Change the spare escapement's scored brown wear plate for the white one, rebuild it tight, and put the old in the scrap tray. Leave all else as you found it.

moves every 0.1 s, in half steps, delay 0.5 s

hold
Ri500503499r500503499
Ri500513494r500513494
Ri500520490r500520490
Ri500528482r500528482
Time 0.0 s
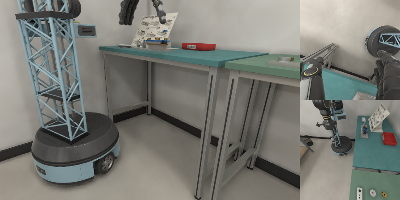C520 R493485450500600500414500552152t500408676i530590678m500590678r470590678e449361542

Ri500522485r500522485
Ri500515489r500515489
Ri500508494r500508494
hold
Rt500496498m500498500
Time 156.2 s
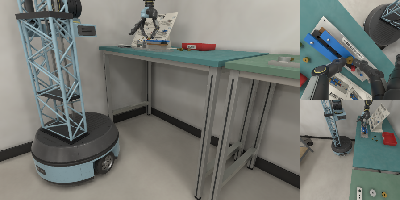C520 R499501573500600500401500516017t500478677i530626655m500518678r470626655e432355519

R500500500500514500500t500498501m500500499
R500496500500530500500t500497500m500502499e498494510
R500494500500560500500t500493499m500506499
R500496500500588500500t500495499i500499501m500506500r500499501
R500496502500600500500t500498499m500504500
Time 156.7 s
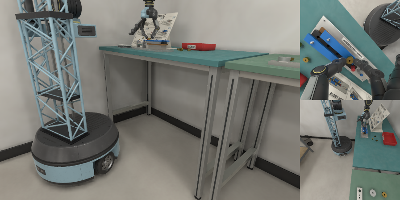C520 R500501573500600500401500516020t500477677i530626655m500520679r470626655e432355519

R500498502500602500500
R500498498500602502500i500499501r500499501
R500500500500602500500e492488540
R500500500500600500500
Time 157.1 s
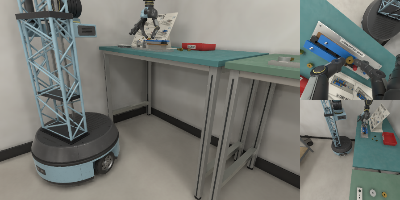C520 R500501573500600500408500538025t500474677i530626655m500522678r470626655e431354522

R500500498500598500500
R500498500500598500500
R500500502500598500500
R500500500500598500500
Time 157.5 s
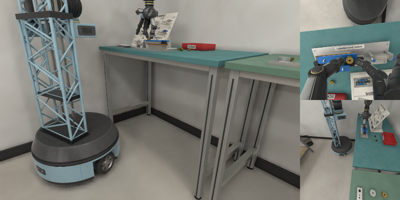C520 R500500573500600500458500591031t500471676i530625656m500525678r470626656e428349533

R500500500500596500500
R500500500500596500500e495496526
R500500500500596500500
R500500500500598500500
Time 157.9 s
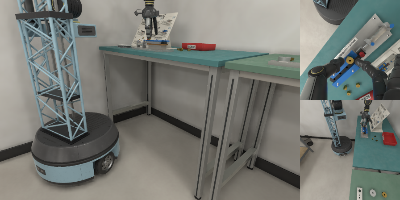C520 R500500573500600500529500596031t500472676i530625657m500525678r470625657e427347541

R500498500500598500500
R498498500500596500500
R500500500500596500500
R500502500500596500500e497498522
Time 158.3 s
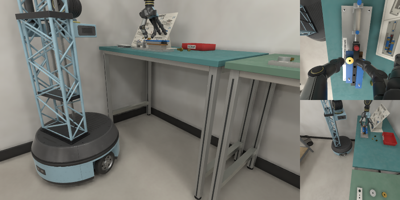C520 R500500573500600500589500546031t500472676i530625657m500525678r470625657e426346550

R500500500500596500500
R500500498500598500500
R500500500500598500500
R500500502500596500500
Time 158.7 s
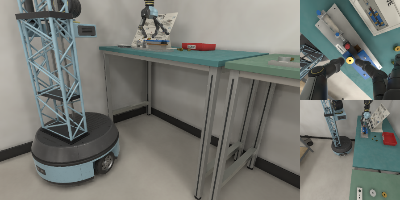C520 R500500573500600500597500477031t500472676i530625657m500525678r470625657e424345556

R500500500500596500500
R500504500500598500500e499502524
R500508500498594500500
R500508500498562500500
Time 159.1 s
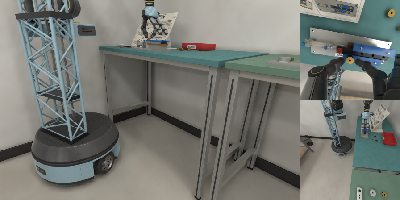C520 R500500573500600500565501424031t500472676i530625657m500526678r470625657e424345560

hold
hold
hold
Rt500508500i500501499m500491501r500501499
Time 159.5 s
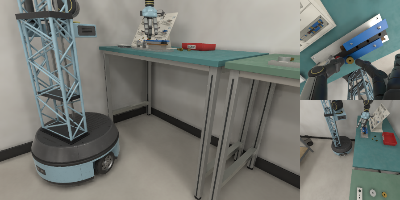C520 R500500573500600501500501400031t500472676i530625657m500526678r470625657e423345566

hold
Rm500492500
Ri500501499m500493499
Rt500504499m500490498
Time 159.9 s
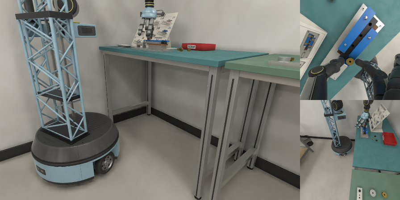C520 R500501573500600500473500404031t500472676i530625657m500526678r470625657e424345568

R500500500t500505498m500487497
Rt500507497m500484495
Rt500508496m500483493
Rt500510495m500482492
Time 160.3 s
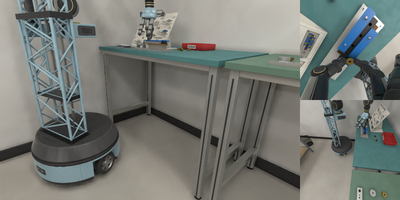C520 R500501573500600500473500404020t500477677i530626656m500520679r470626656e424345568

Rt500511495
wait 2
R500498502500462500500
R500498502500424500500
R500498500502406500500e503498466
R500498500502404500500
R500498500500404500500
R500500502500404500500
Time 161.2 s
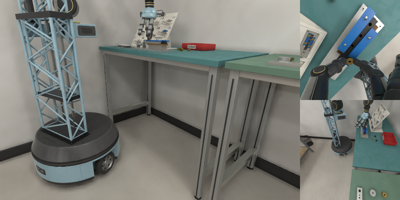C520 R500502573500600500475500403017t500478675i530626655m500519679r470626656e424345568

R500500502500404500500
R498498500500404500500e503500466
R498498500500406500500t500501501m500497499
R500500500502406500500t500502502m500495499
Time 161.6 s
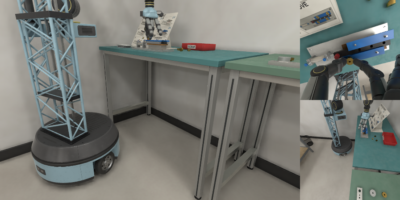C520 R500501573500600500549500413017t500478675i530626655m500519679r470626656e425345562

R500500502502404500500m500493498
R498500500500404500500t500505501m500489496
R498500500500402500500t500506499m500486495
R500500500500402500500t500507498m500484494
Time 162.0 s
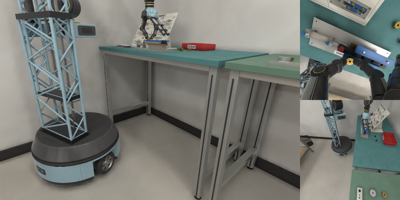C520 R500501573500600499590500457017t500479675i530626655m500519679r470626656e425345558

R500500500500402500500e505506462
R500500500500400500500
R500502500500400500500t500502498m500497499
R500502500500402500500t500503496m500495498
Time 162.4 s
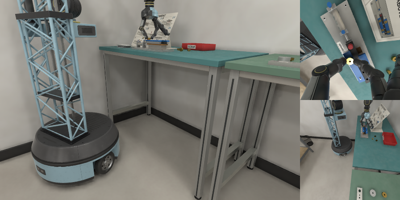C520 R500501573500600500597500525019t500478678i530626655m500520679r470626656e426346552

R500500500500402500500t500504494m500492497
R500500500500400500500t500507493m500490495e506510454
R500500500500400500500t500508494m500487495
R498500498500402500500t500509497m500486494
